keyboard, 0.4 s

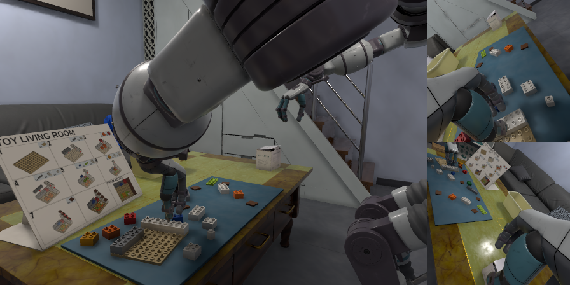R 378 92 1341, 0 100 0, -98 0 -20, 50, tips 22 23 153, 30 93 155, 6 93 154. L -107 297 700, 0 100 2, -25 2 -97, 17, tips 22 -39 153, 34 -77 154, 9 -77 154. Camera 369, 0 16 99, 100 -1 0

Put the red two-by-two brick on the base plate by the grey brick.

R> x1 L> a77 r11 w29 q17 z30 thumb 0 10 0 index 0 -11 0 middle 0 -10 0
